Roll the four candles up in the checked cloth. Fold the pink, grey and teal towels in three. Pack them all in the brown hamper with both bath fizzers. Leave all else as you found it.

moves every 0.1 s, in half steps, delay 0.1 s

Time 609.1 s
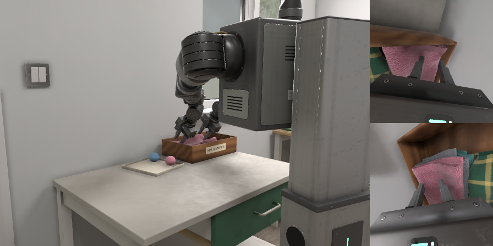C509 R521580665457578545555563444037e589531577 L490580634462577551446437555036e504506541

R501500498500500500500e521478523
R500498500e515474521
Re511472522
Re509468521
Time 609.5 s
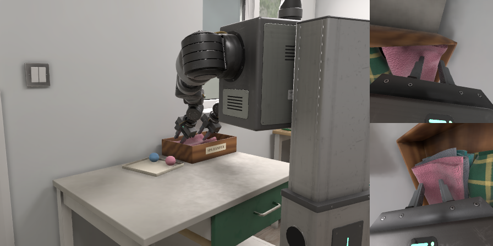C509 R521580665457578545555563444037e593527581 L490580634462577551446437555036e504506541

Re506466517
Re500466515
Re495468513
Re494470510
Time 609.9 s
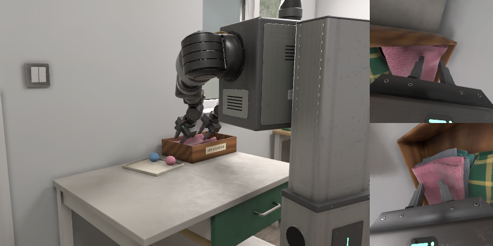C509 R521580665456578545554563444037e594521585 L490580634462577551446437555036e504506541

Re494470509
Re493472508
Re491474505
Re490476503
